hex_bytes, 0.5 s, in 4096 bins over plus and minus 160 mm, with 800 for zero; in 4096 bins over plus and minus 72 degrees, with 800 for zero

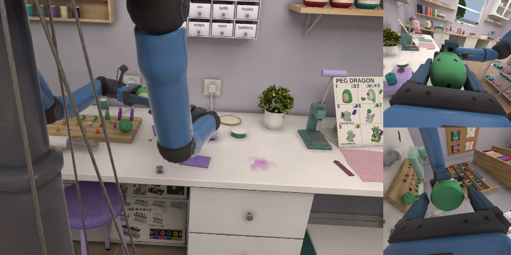R -120 409 1124, -90 -21 37, 19 -98 -8, 94. L -133 407 1130, 92 5 -38, -38 0 -92, 71. Base. Camera 626, 1 42 91, 100 -4 0

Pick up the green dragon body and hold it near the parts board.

8038028548008008006CF800800800800800800595800800800
